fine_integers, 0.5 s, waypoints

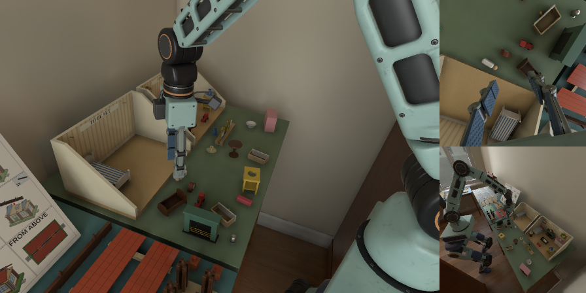R 516 70 111, 0 4 -100, -88 48 2, 63. Base. Camera 103 436 557, 50 -65 -58, -74 -66 10
51608,7017,11062,-15979,26816,511,6309,0,0,0

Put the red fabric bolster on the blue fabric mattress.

39096,-2939,9067,-23336,20420,966,6312,-8,10,0
